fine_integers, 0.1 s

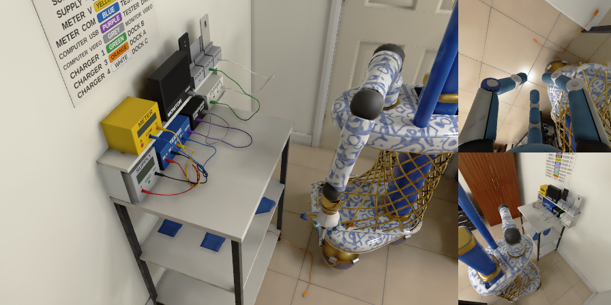R 248 377 526, 1 -1 -100, -33 -94 1, 30, tips 0 -23 147, 20 12 147, -20 11 147. Base. Camera 467 1266 1749, 11 -73 -67, -99 -11 -4
24778,37652,52594,30872,-5223,149,2958,0,-2256,14655,1972,1156,14686,-1987,1148,14683,0,0,0

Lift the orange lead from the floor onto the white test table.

24622,37750,51189,30780,-6174,188,2919,0,-2199,14667,1961,1158,14691,-1933,1114,14701,0,-7,0
